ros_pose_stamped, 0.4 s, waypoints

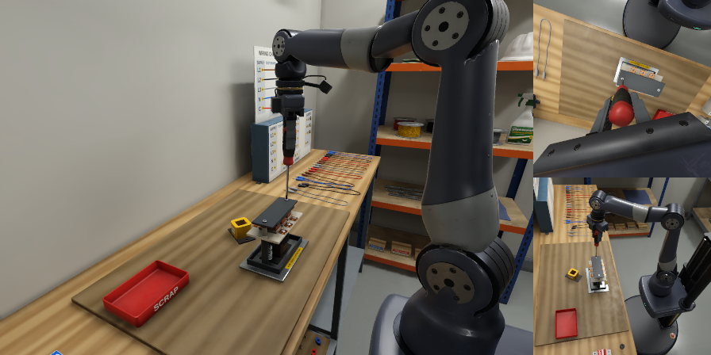R 438 -185 316, 1 0 -100, -53 85 0, 33. Base. Camera 194 477 489, 39 -85 -36, -91 -42 -1
pose: {position: {x: 0.4384, y: -0.1854, z: 0.3161}, orientation: {x: -0.275, y: 0.961, z: -0.002, w: 0.003}}
gripper: {position: 0.0328}
base: {forward: 0.0000, left: 0.0000, turn_left: 0.000}

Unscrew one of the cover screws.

pose: {position: {x: 0.4400, y: -0.1872, z: 0.3140}, orientation: {x: -0.683, y: 0.730, z: 0.000, w: 0.000}}
gripper: {position: 0.0000}
